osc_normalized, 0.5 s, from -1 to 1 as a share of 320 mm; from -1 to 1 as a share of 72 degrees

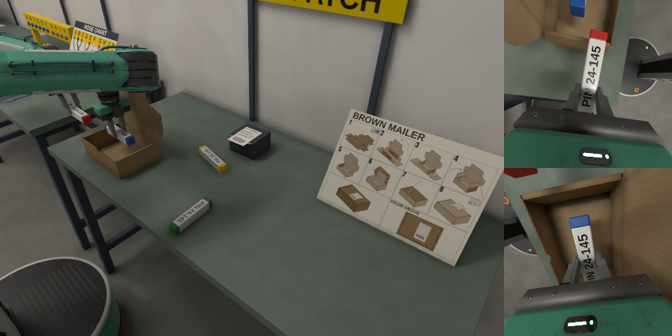R 507 -38 108, 0 0 -100, 100 3 0, 29. L 456 194 138, 0 -35 -94, -100 -1 0, 29. Base. Camera 34 -1159 758, 58 56 -59, 68 -73 -1

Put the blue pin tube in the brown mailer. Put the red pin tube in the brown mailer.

[-0.001, 0.003, -0.219, 0.003, -0.002, -0.001, 0.21, -0.001, -0.002, 0.001, 0.000, 0.000, 0.000, 0.62, 0.000, 0.000, 0.000]
